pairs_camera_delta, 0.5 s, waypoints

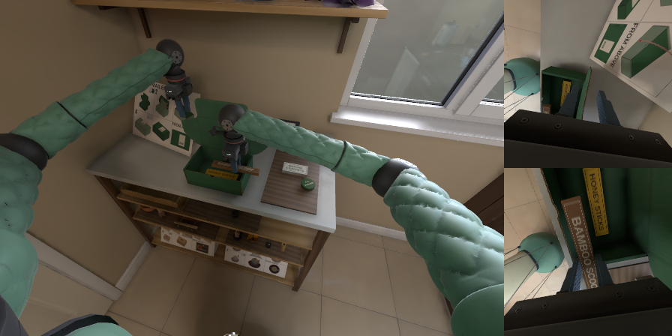R -61 -6 775, 0 71 70, 27 -67 69, 25. L -271 -228 815, 0 71 71, 28 -68 68, 34. Base. Camera 669, 0 -71 -70

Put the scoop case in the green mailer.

R: position x=-87 y=+13 z=+45 rotation rx=+0.2 ry=-0.1 rz=+0.1 grip=-5 | L: position x=+0 y=+0 z=+0 | base forward=+0 left=+0 turn_left=+0.0
